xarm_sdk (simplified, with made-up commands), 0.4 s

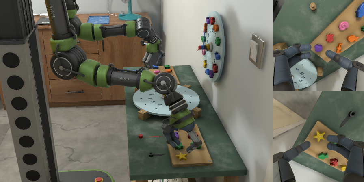R 489 -411 50, 5 -5 -100, -63 77 -7, 39, tips 0 -28 129, 12 27 130, -12 27 130. L 470 243 88, 3 2 -100, 77 64 4, 34, tips 0 26 129, 12 -25 131, -12 -25 131. Base. Camera 277 -1315 728, 6 89 -44, 100 -7 -1
right.set_servo_cartesian([489.0, -410.5, 50.2, -176.0, 0.1, -140.7])
right.set_gripper_position(260)
right.move_thumb(0.0, -28.2, 129.3)
right.move_index(11.5, 27.5, 130.3)
right.move_middle(-11.5, 27.5, 130.3)
left.set_servo_cartesian([469.7, 242.6, 88.2, 177.6, 0.2, 129.6])
left.set_gripper_position(231)
left.move_thumb(0.0, 25.9, 129.2)
left.move_index(11.5, -25.4, 130.6)
left.move_middle(-11.5, -25.5, 130.7)
base.move(0.0, 0.0, 0.0)

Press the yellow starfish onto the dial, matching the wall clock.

right.set_servo_cartesian([488.8, -408.4, 35.7, -176.0, 0.1, -140.2])
right.set_gripper_position(261)
right.move_thumb(0.0, -28.5, 129.4)
right.move_index(11.5, 27.6, 130.2)
right.move_middle(-11.5, 27.6, 130.2)
left.set_servo_cartesian([484.8, 331.6, 67.8, 176.4, -0.2, 129.4])
left.set_gripper_position(235)
left.move_thumb(0.0, 26.1, 129.3)
left.move_index(11.5, -26.1, 130.7)
left.move_middle(-11.5, -25.5, 130.8)
base.move(-0.1, 0.0, 0.0)
